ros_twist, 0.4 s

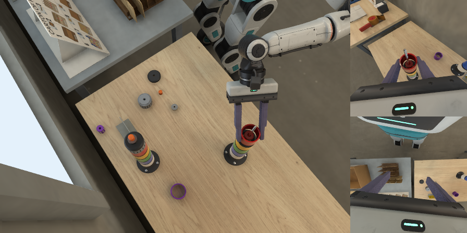R 300 53 482, 0 0 -100, 0 100 0, 128. L 370 692 283, 25 66 -71, 94 -35 0, 55. Base. Camera 632 824 1132, -10 -31 -94, -91 41 -4

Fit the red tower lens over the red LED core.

right_twist: {linear: {x: 0.000, y: 0.000, z: 0.000}, angular: {x: 0.00, y: 0.00, z: 0.00}}
right_gripper: {position: 0.128}
left_twist: {linear: {x: 0.000, y: 0.000, z: -0.039}, angular: {x: 0.00, y: 0.00, z: 0.00}}
left_gripper: {position: 0.074}
cmd_vel: {linear: {x: 0.000, y: 0.000}, angular: {z: 0.000}}
